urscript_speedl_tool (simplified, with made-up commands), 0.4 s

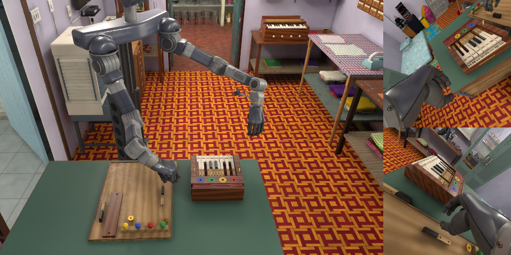R -102 974 1009, 7 100 2, 100 -7 4, 20, tips 15 29 125, 24 64 125, 6 64 126, -10 40 66, -22 39 60. L 292 899 1282, -7 99 12, 3 -12 99, 20, tips 15 -29 124, 21 -64 125, 4 -64 126, -12 -65 122, -28 -67 109. Base. Camera 1890, 0 56 83, 100 0 0

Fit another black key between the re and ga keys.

right: speedl(in_tool([-0.015, -0.033, 0.023, 0.00, -0.01, 0.00]), a=5)
right: rq_move(201)
right: set_thumb([0.000, 0.000, 0.000])
right: set_index([0.000, 0.000, 0.000])
right: set_middle([0.000, 0.000, 0.000])
right: set_ring([0.000, 0.000, 0.000])
right: set_little([0.000, 0.000, 0.000])
left: speedl(in_tool([0.000, 0.000, 0.000, 0.00, 0.00, 0.00]), a=5)
left: rq_move(203)
left: set_thumb([0.000, 0.000, 0.000])
left: set_index([0.000, 0.000, 0.000])
left: set_middle([0.000, 0.000, 0.000])
left: set_ring([0.000, 0.000, 0.000])
left: set_little([0.000, 0.000, 0.000])
set_base([0.000, 0.000, 0.000])
